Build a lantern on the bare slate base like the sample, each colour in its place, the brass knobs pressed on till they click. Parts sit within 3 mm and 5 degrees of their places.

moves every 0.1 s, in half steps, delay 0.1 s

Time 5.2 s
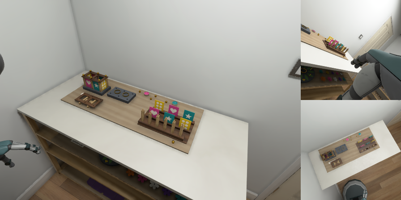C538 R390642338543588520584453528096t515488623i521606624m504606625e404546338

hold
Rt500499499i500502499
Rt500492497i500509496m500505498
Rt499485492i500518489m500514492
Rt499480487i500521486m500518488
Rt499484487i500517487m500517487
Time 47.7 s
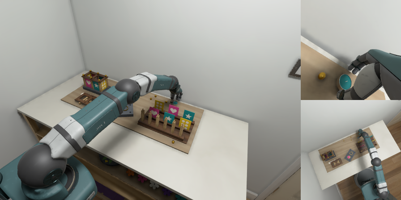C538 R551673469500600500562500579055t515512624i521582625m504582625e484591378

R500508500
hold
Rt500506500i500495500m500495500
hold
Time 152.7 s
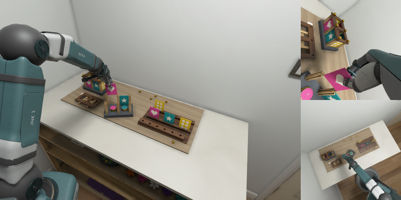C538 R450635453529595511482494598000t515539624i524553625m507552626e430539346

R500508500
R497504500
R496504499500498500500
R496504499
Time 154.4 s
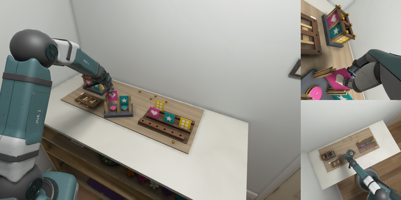C538 R451649453527596508485496599000t515539624i524553625m507552626e432544353

R500548500
R500530500
hold
hold
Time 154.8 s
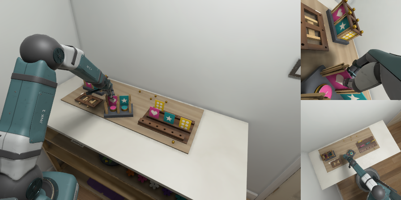C538 R451657453526596508486496599000t515539624i523553625m507552626e433547356

Rt499507498i500498499m499495497
Rt500502499i500499500m500498499
Rt500499500i500501500m500501500
Rt500497500i500503500m500503500
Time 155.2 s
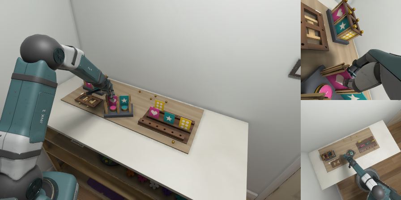C538 R451657453526596508486496599000t515538624i524553625m507552626e433547356

Rt500496500i500505500m500505500
Rt500491500i500510501m500512500
Rt500494500i500507501m500509500
Ri500504500m499505500
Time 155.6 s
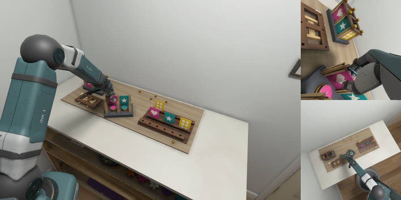C538 R451657453526596508486496599014t515532624i524561625m507561626e433547356

hold
hold
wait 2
R500480500
R503458500t500499500i500502500m500501500
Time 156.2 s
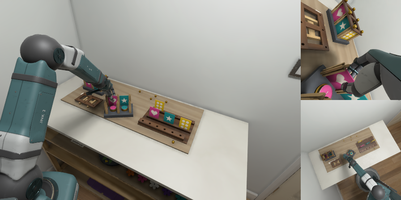C538 R451657453526596508486496599018t515530624i524563625m506563626e432547356

R511444496500502500500
R526444490500504500500
R556452481500512500500
R585464470499518502500
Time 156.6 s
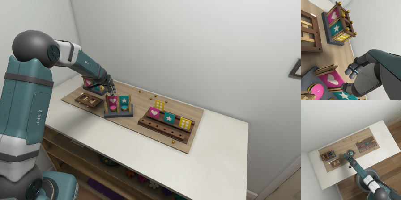C538 R453647452527596508487496599020t515529624i524565625m506564626e433543351

R601484463499520502500
R608500460497522500500
R611512460497522500500
R612514459497522500500
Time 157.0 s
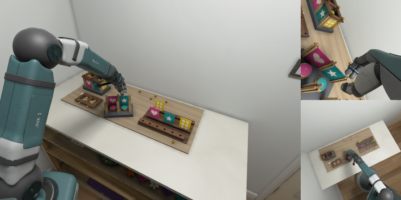C538 R472643445526596503501497600020t515529624i524565625m506564626e438541347

R612516459499522502500
R611516460499522502500
R611516460499522502500
R610516457499522502500
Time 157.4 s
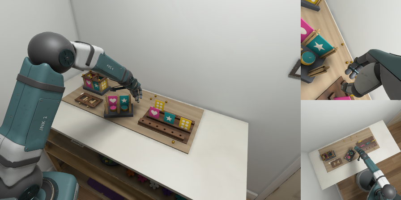C538 R497646436525597497519498598020t515529624i524565625m506564626e449544346

R610514457500522500500
R610516457499520502500
R612516459499520502500
R606514459499520502500
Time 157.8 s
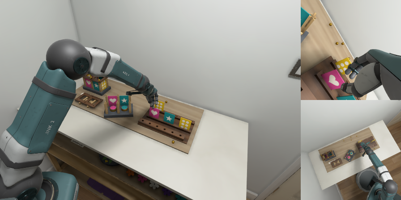C538 R519650427523597492534500594020t515529624i524565625m506564626e458548345

R591512465500516500500
R569508471500512500500
R539504483
R515502494
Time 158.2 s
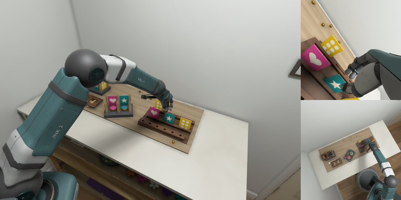C538 R536652421521597490544500590020t515529624i524565625m506564626e465552345

hold
R501500498
hold
hold
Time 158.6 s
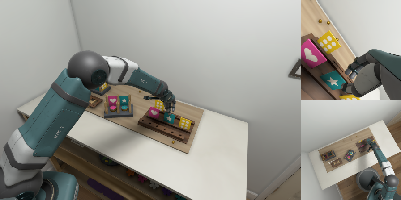C538 R537652421521597489544500590020t515529624i524565625m506564626e465552345

R500516503502502501500
R502532504502506504500
R502538501
R500534500
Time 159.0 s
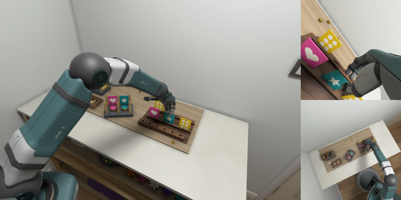C538 R537656421519598490546500589020t515529624i524565625m506564626e467555347

R500520500
hold
R500500500
Rt500505500i500496500m500494499
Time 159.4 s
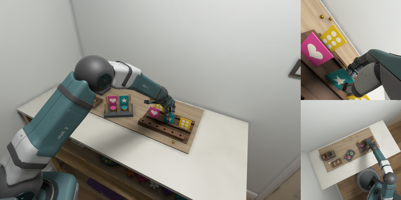C538 R537660421519598490546500589020t515529624i524565625m506564626e468556347

hold
Rt500505500i500496500m500495500
Rt500504500i500495500m500496500
Rt500504500m500496500
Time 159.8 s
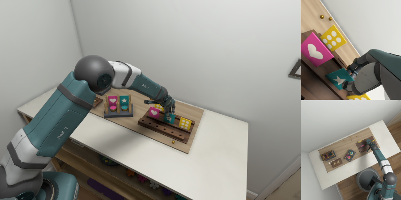C538 R537660421519598490546500589010t515534624i524561625m506558625e468556347

Rt500504500i500495500m500495500
Rt500504500i500495500m500495500
Rt500504500i500495500m500496500
Rt500501500i500497500m500499500
